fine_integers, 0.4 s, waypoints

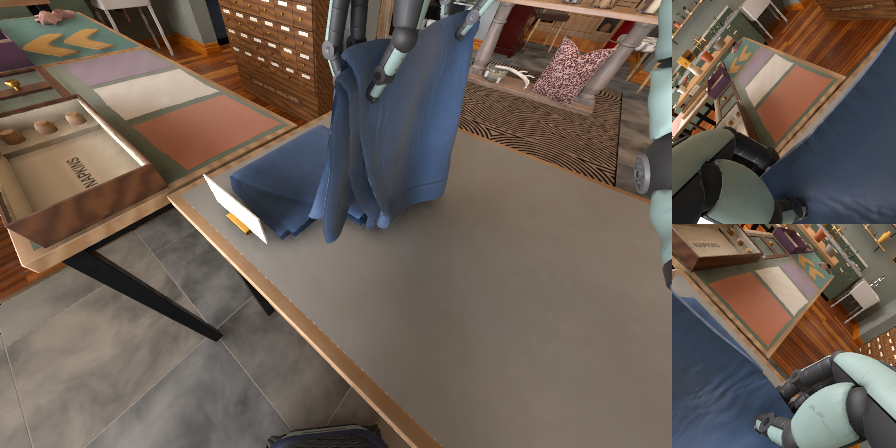R 670 -203 269, 0 0 -100, 71 71 0, 1, tips 22 35 103, 21 51 106, 4 46 104. L 527 -59 252, -1 0 -100, -71 -71 1, 3, tips 13 -33 104, 21 -49 105, 3 -49 105. Base. Head -5 27. Camera 305 -10 336, 61 -8 -79, -8 -100 4
66979,-20273,26922,12027,28997,-13,114,2180,3491,10284,2137,5095,10565,428,4634,10448,52677,-5911,25238,28990,-12042,-119,295,1339,-3345,10360,2064,-4866,10530,320,-4935,10467,0,0,0,-882,4716

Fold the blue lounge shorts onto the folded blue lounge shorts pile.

68907,-18584,26909,12031,28963,-4,34,1770,6051,8891,1606,2995,9578,404,3901,10063,54501,-4151,25121,29006,-12053,-96,0,1637,-6073,8925,1610,-2969,9595,371,-4062,10049,-1,5,3,-853,4718
